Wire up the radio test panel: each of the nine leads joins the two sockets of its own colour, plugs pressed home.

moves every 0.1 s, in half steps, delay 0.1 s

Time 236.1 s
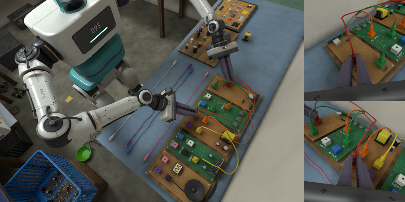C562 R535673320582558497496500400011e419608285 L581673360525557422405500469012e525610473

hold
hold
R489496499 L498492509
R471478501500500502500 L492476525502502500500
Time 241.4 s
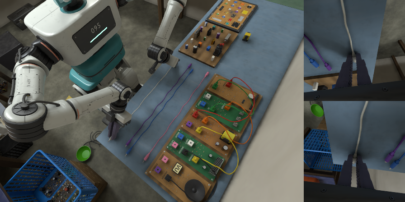C562 R435684298465582454579500439011e414587285 L517684405535582545421500561010e523585428

R507444502503502497500 L499444494496498501500
R514424505507508486500 L499424490484492502500
R522414507510512475500 L502414485474486504500
R531412509513516470500 L505412478469484506500e493452584
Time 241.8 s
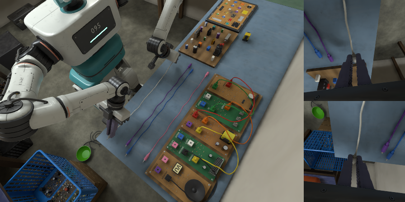C562 R437674299468585458577498437011e408581284 L517673403533585542419503559010e522579434

R540416510513516470500 L506416474467484506500e490460581
R548420510513516470500 L508420467467484506500
R554424511515516469500 L511424464467484506500
R560430509515516469500 L514430459467484506500
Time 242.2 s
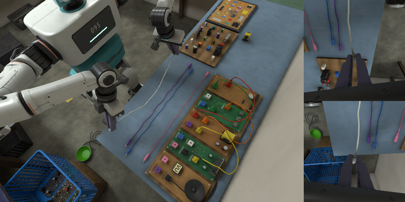C562 R445655301485594470568488427011e394574282 L518655398525594522413512547010e521571452

R567436505515516469500 L517434454467484506500
R575444502514516467500e489490505 L523442451466484505500
R580452496514516467500e495492503 L528452447466484505500
R584458491512516468500 L533460444467484506500
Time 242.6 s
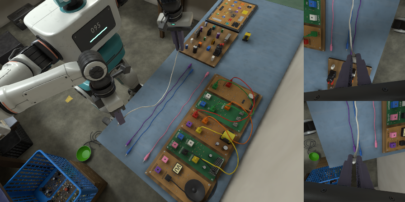C562 R460641303504598482554482418011e389572283 L522640388519598500407518532010e519570462

R589466485512516468500 L539466441467484506500
R590474481514514467500 L542474438464484505500
R590480479514514467500 L544478437464484505500e503514512
R591484477514516467500 L546484439464484505500e503514512
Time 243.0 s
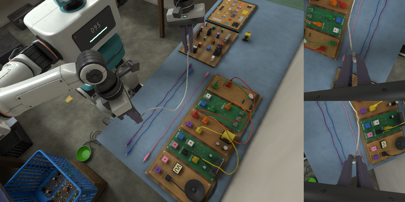C562 R479633300526596491540481410011e390573282 L530633375516596477403520515010e520573465

R593488474514516467500 L548488438466484505500
R594492472514516465500 L548494438467484506500
R594498472514516465500e517520496 L548496436465484507500
R592502472512516468500 L548500438464484505500
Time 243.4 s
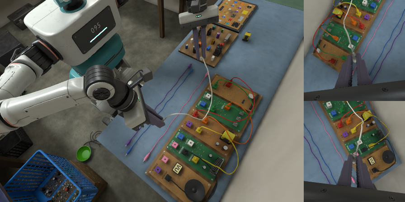C562 R499630294547588497524484404011e394577281 L540630361516588456401517498010e521576466

R592506472512516468500 L548506438464484505500
R591518475514516465500 L546518439464484505500
R583534477514516465500 L541532444464484505500
R558558485514518467500 L529556462464482505500
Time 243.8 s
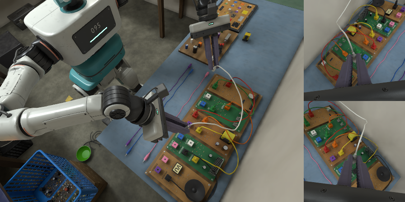C562 R519631288566575498509490401011e400583280 L551632348519575436402510483010e524583465

R532580496513516470500 L513580480466484505500e506542517
R506596507511510477500 L497596497476490504500e506548515
R492602510507504486500 L486600503486496503500e506554509
R490592509 L487590507494498501500e505554505
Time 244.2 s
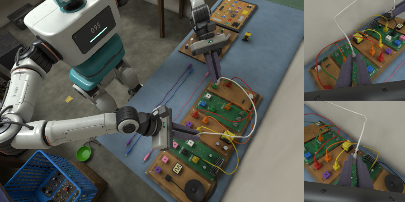C562 R527647287580559496496499400011e400594278 L555647343524559423404501471010e526593467

R492574508 L491572506e504542499
R495552505 L495552505e502528500
R497538503 L497538503
R498518500 L499520502
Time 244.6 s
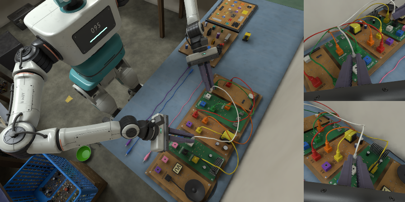C562 R526664288582557497496500400011e399605277 L552664344524557422405500470010e527603468

R500506500
R500500500 L500500500
hold
hold
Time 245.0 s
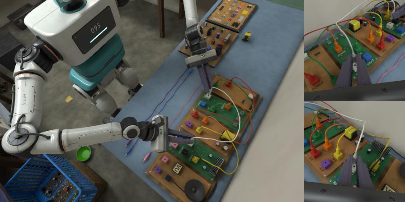C562 R525666288582557497496500400011e400606277 L552666344524557422405500470010e527604468

hold
hold
hold
R499506494 L502506501
R500512492 L504512501
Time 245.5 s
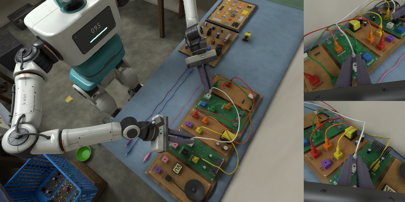C562 R525666289582558497496500400011e399606277 L552666344524557422405500470010e527604468

R500514494e504502501 L502514501
R500512498e504502501 L500510500
R500510500e502506501 L500510500
R500514500e504510501 L500514500
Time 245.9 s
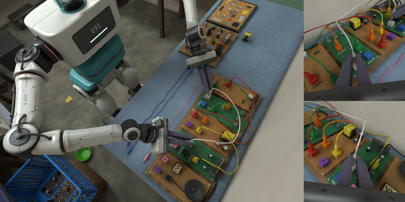C562 R525669287582558497496500400011e400607277 L553669344525557422405500470010e527606468

R498524500500502502500e502510501 L500524502502500500500
R496534499499502504500 L499534504504500501500
R494542500500500508500 L500544506507500502500
R494550500 L500552506509498504500
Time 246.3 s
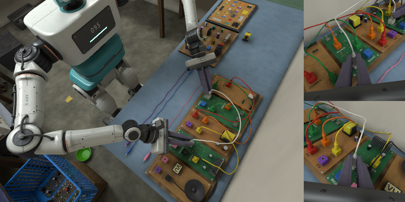C562 R525672287582557496496499400011e400609277 L553672344525557422405500470010e527608467

R492546500502500510500 L500548506
R494544500 L500542506
R496530499502500508500 L499530504509500504500
R498516499501502504500 L500514502505500503500
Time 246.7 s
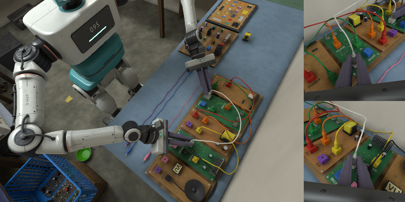C562 R525673287582557497496500400011e401610277 L553673344525556421405501470010e527610467

R500504498 L500504502
R500496500500500502500 L500494500502498501500
R500494500
L500492500
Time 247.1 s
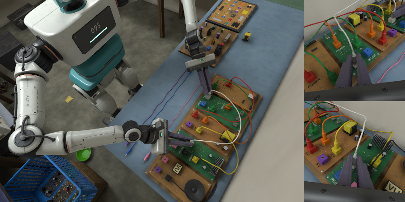C562 R525673287582557497496500400011e400610277 L553673344525558422405500470010e527609467

hold
hold
R500494500500500498510 L500492500498502499510
R500494500500500498508 L500492500498502499508
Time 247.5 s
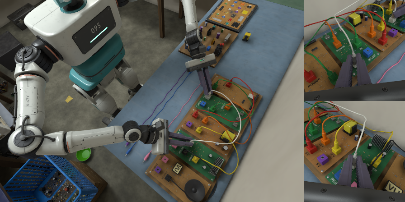C562 R525673287582558497496500400011e400610277 L553673344525558423405500469010e527609467

hold
hold
hold
L500506502
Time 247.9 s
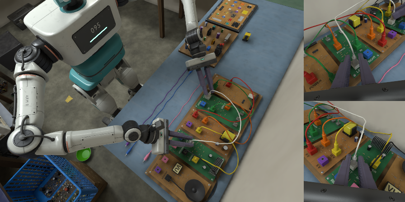C562 R526672287582557497496500400019e400610277 L553671344525557422405500470018e527608467

R487494499500500502500 L497494511e500486506
R469474502499500502500 L491476529502500500500e496474526
R457460501494496510500e478484493 L487462538512504497500e493452529
R452458500491490521500e484416500 L488462540524510496500e495466512
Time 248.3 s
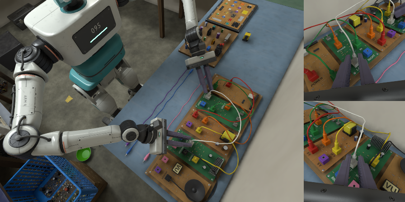C562 R522669287582558497496500400019e397608276 L552669347525558422405500470018e526606470

R452460498487484530500e498390507 L489466538532514496500e492424500
R453456495486484533500e497416511 L487468538534518495500
R451460500486484533500e499444511 L490464535533516494500
R454458497486484533500 L488472532536516495500
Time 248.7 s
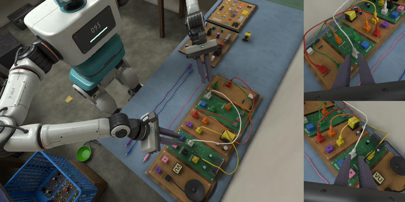C562 R512660287570572498506491401019e394591277 L550661355520572433402509480018e524592472

R452462498486484533500 L491476529536516495500
R448470497486484533500 L489482530535518493500
R443478494486484533500 L488488532533516494500
R441486494486484533500 L488496534533516494500
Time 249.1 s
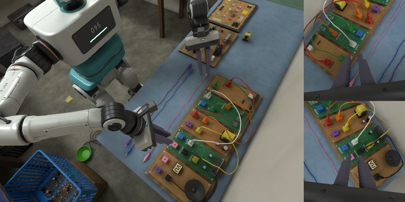C562 R501652286551586496521483404019e393583279 L547656362516586452401517496018e524584468

R441496494486484533500 L489502536533516494500
R440504493486484533500 L490504535533516494500
R438506493486486533500 L488508534536514495500
R438510493485486531500 L488510534535514493500e495474458
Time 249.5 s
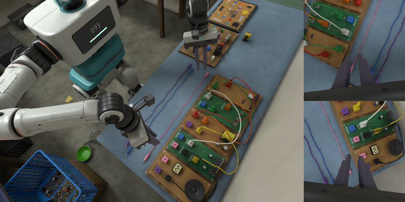C562 R488650285530595491538480410019e394578281 L544656370516595473403520513018e523579462

R440514493485484531500 L488512534533516494500e493476458
R443518494486484533500e517484510 L488516534533516494500
R447522495486486533500e521486511 L489518532533516494500
R449530494486486533500e525492510 L491524529533516494500
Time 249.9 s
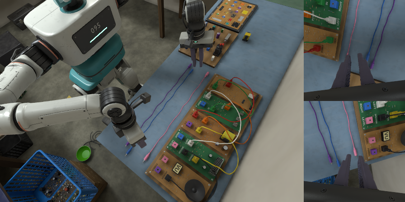C562 R475653284509598483553481417019e396575282 L542658378519598496406519529018e522574453

R451536496486484533500e531498509 L490528527534514495500
R456540497487484530500e535502510 L492532525536514495500
R462546495487484530500 L493536522533516494500
R468550496486484533500 L494538518533516494500e502528442
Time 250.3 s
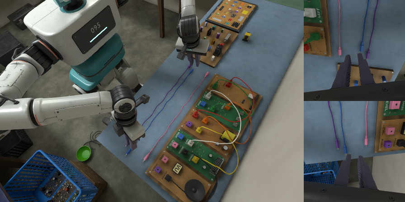C562 R464660283488595472566486426019e402574285 L540664384524595519411513544018e522573441

R475550498485486531500e556534508 L496540516533516494500e504538441
R479552499487486528500e553544507 L495542512531516494500e498536436
R483548498490488525500e548536510 L496536507528512495500
R489538499490490519500 L497528505519508495500
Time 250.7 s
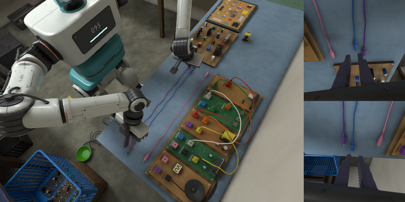C562 R458671282471587460576495435019e414580287 L539673387531587538418504557018e522580428

R496524499494494510500 L499518504512506497500
hold
R498502500500500500500
L500500500
